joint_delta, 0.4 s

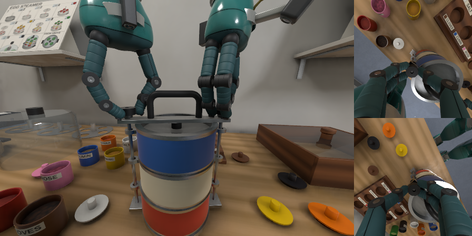R joints 102 42 -69 100 102 -95 -69, 408 -32 199, -1 -1 -100, -87 49 0, 16, tips 0 -17 145, 12 17 146, -12 16 146. L joints 94 56 -61 115 -78 99 37, 377 120 200, 0 1 -100, 72 -69 -1, 16, tips 0 17 145, 12 -16 146, -12 -17 146. Torso joints 484. Base. Head 9 14. Camera 201 14 230, 96 14 -25, 15 -99 0

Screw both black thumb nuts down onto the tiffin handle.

R495496510499496492353503t500498500i500502500m500502500 L508505491499506493651504t500503500i500498500m500498500 B500500500 E500500
